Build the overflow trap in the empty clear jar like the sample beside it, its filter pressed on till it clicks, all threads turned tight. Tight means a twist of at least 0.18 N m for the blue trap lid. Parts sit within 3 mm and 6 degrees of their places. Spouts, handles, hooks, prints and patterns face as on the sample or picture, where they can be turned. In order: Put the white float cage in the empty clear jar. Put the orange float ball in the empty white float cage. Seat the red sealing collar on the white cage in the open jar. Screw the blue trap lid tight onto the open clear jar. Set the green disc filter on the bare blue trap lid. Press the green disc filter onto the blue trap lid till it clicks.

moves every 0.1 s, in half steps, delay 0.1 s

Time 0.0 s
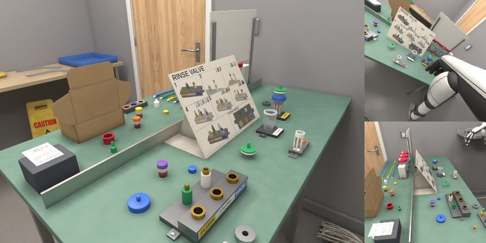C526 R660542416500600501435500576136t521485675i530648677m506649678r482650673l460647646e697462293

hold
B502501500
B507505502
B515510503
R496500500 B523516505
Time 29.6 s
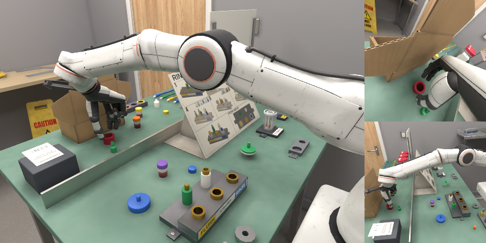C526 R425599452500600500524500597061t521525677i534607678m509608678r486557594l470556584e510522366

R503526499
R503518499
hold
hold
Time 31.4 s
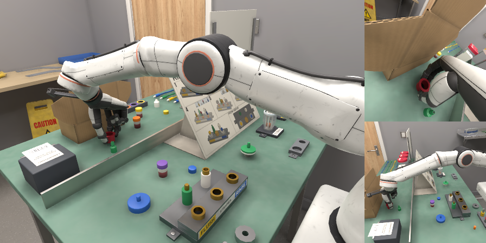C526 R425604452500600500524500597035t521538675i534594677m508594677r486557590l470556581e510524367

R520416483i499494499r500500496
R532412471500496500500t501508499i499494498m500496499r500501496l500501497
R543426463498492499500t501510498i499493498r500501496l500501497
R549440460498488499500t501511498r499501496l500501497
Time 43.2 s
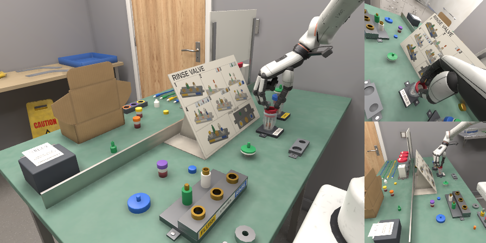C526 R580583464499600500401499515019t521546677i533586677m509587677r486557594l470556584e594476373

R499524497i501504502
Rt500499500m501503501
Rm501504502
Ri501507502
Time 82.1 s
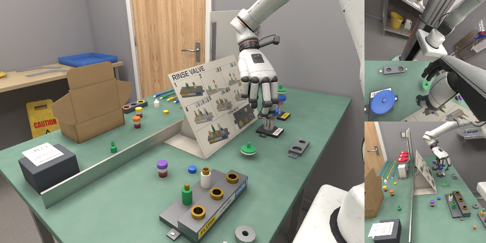C526 R559578439500600501515501401063t521524676i534609678m509608678r486558592l469557583e572480377

R451548436497470501500
R464548451497476501500
R475540465497484501500
R486524478
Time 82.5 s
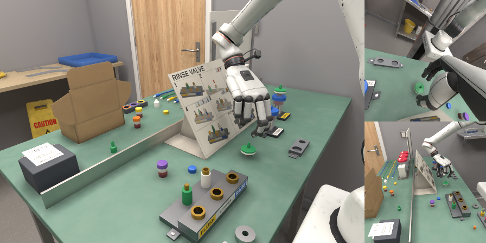C526 R550588427500600501535500406063t521524676i534609678m509608678r486557594l470556584e566476371

R493512488
R498504495
hold
hold
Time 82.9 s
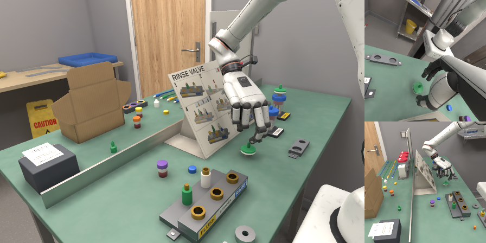C526 R548591425500600500536500407063t521524676i534609678m509608678r486557594l470556584e564477371

hold
hold
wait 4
R502516492
R504536484
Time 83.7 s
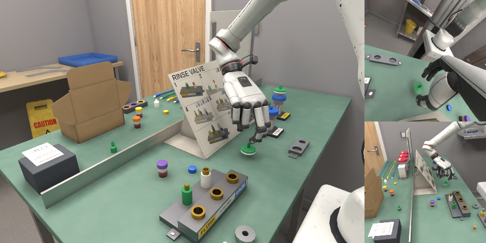C526 R548591425500600500536500407063t521524676i534609678m509608678r486557594l470556584e565477371

R504546484
R503544490
R501536494
R502522496
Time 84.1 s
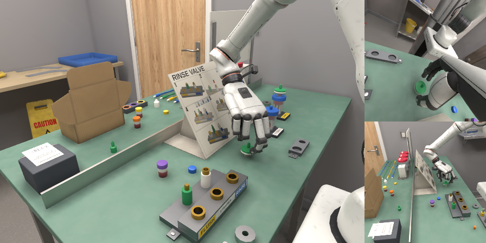C526 R549600422500600500536500407063t521524676i534609678m509608678r486557594l470556584e563478373

R501506498
R501500498
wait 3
Rt500505500i500494500m500495500
Rt500511500i500488500m500489500
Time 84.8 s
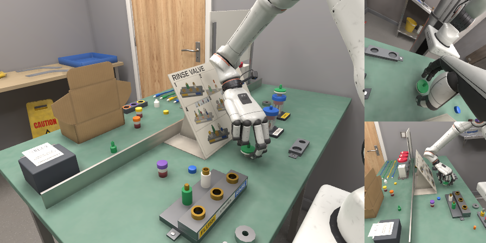C526 R549604422500600500536500407063t521524676i534609678m509608678r486557594l470556584e563479374

Rt500511500i500487500m500489500
Rt500510500i499494500m500496500
Rt500497500m500496500
Rt501506499i499495499m500497499r500500499l500500499
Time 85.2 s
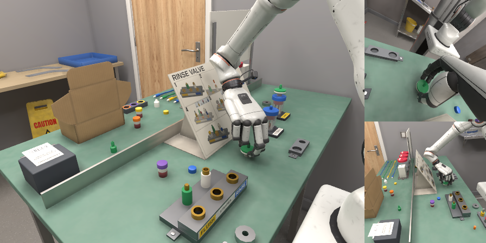C526 R549604422500600500536500407043t521534677i534598679m509598678r486557594l470556584e563479374

Rt502515496i499489497m500492497r500500496l500500496
Rt502525494i499487497m500491497l501501496
R501488498r500500496l501501496
R502470501t502524494i498486497m500490497r500500496l501501496
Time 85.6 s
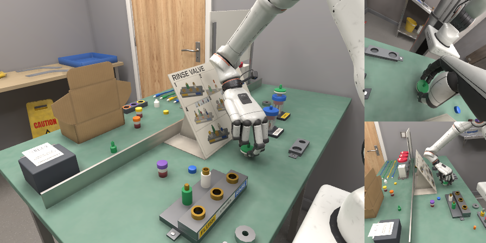C526 R549604422500600500536500407040t521535676i534596678m509595677r486557590l470556581e563479374

R507446508r500501496
R513426518r500501496l501501497
R522414529r500501496l500501497
R527408536
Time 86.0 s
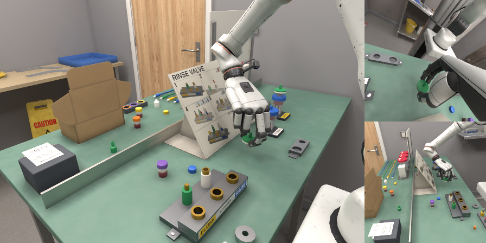C526 R550593424500600500536500407039t521535676i534596678m509595677r486558586l470557577e565476370

R534414544r500501496l500501497
R541426556
R549444567
R556462577r499502498l500501499
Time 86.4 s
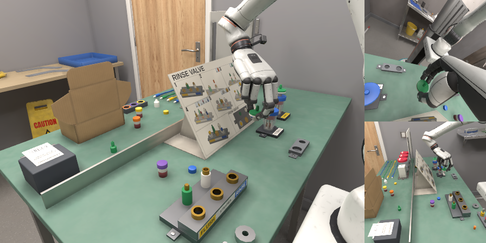C526 R557574434499600500536500407039t521535676i534596678m509595677r486559581l469559573e569475370

R558482580
R561496584
R558504578
R547510563
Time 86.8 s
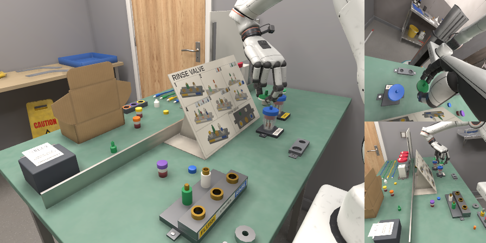C526 R570568452499600499536499407039t521535676i534596678m509595677r486560580l469560572e572484382

R534510544
R520510523
R509506509
Rt502521495i498488497m500492498r500501499
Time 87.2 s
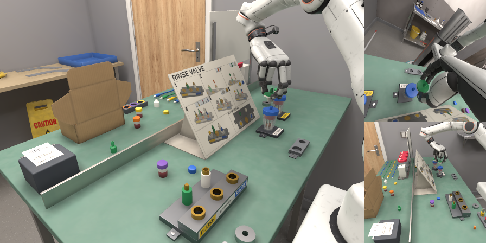C526 R577571462500600499536499407039t521535676i534596678m509595677r486560580l469560572e574492390

Rt502516497i499490498m500494499
Rm500494498
hold
Ri498490497
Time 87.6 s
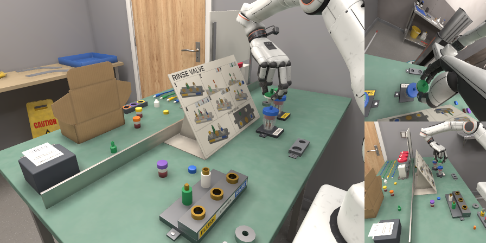C526 R578571462500600500536500407040t521535676i534596679m509595678r486561579l469560572e574492391

hold
hold
hold
R506510501503500499500
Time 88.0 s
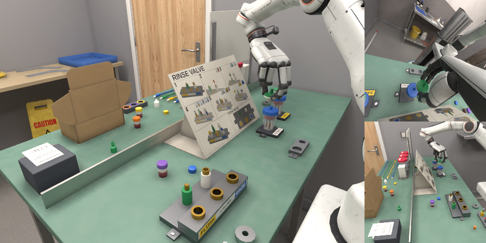C526 R578571462500600500536500407040t521534676i534596678m509595677r486561579l469560572e574492391

R510522503502500496500
R508522502
R504516500t502517496
R504512497503500499500
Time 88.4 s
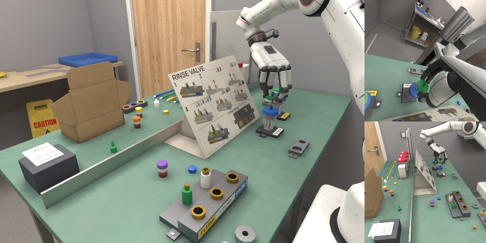C526 R579575463502600500536499407040t521534676i534596678m509595677r486561579l469560572e574493391

R502512496
R499506497t502518496
Rt502517496
hold
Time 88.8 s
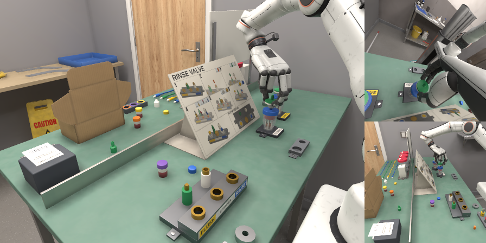C526 R579578463502600501536500407040t521535676i534596678m509595677r486561579l469560572e574493392

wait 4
R500496496
hold
hold
R501498498
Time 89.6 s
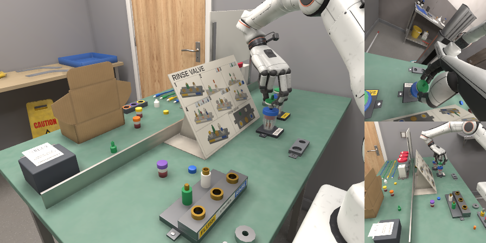C526 R579577463502600501536500407040t521535676i534596678m509595677r486561579l469560572e574493391

hold
R501504498t502524494i498487497m499491497
R501512498t502525494i498486497m499490497
R500516496t502526494i498485497m500489497
R500516496t502524494
R500520496t502527493i498485496
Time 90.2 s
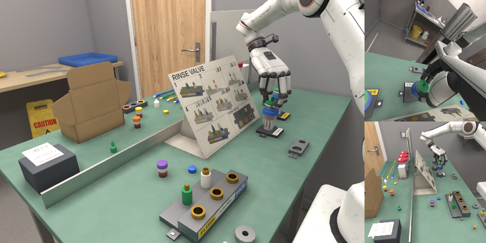C526 R579579463502600501536500407039t521535676i534596678m508595677r486561579l469560572e574493392

R501526498i498485496
R501528498t503528493i498484496m500488496
Rt504526493i497485496m500489496
Rt502511497i499497499m500497499
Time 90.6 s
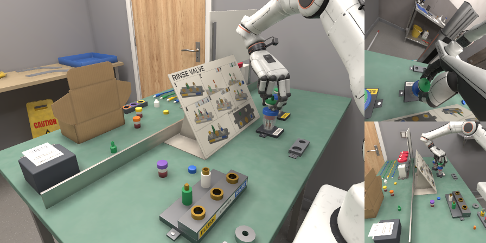C526 R579583463502600501536500407015t521550673i533586676m509587675r486561579l469560572e574494392

Rt499481505i501514503m500511504r500496514l502496512
Rt499478506
Rt499475505i501511502m500510503l501497510
Rt499481502i501510501m500509501
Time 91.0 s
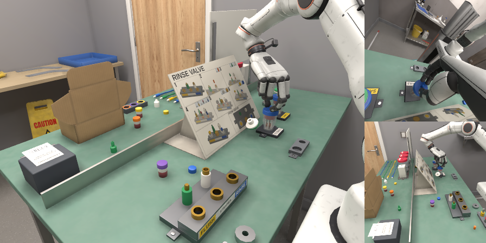C526 R580583463502600501536500407027t522544675i533592677m509592677r486557590l470556582e574494392

Rt500491499i500511500m500512500r500500501
R499498497t500498499i500509500m500513500
Rm500506500
Rm500501500
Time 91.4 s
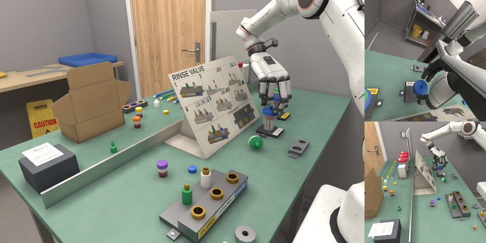C526 R579583463502600501536500407057t521526677i533604678m509605677r486557593l470555584e574494392

R501494498499500502500m500498500
R501480498498500504500
R502474496498500504500
R502482496
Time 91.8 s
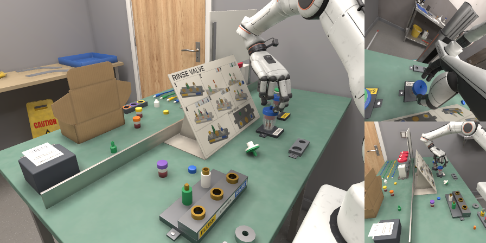C526 R579582463501600500536500407057t521527677i534605678m509605677r486557594l470555584e574494392

R501494498
hold
hold
Rt500503500i500498500m500498500
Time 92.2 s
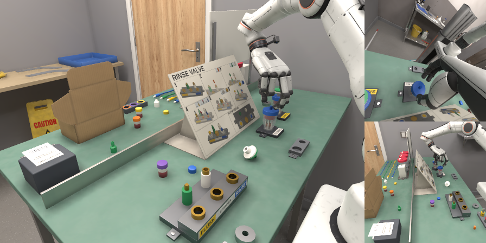C526 R579580463500600500536500407057t521527677i534605678m509605677r486557594l470555584e575494392

Rt500508500i500492500m500492500
Rt500502500i500497500m500498500
Rt501507499i500498500m500498500r500500499l500500499
Rt500501500i500499500m500499500r500500501l500500501
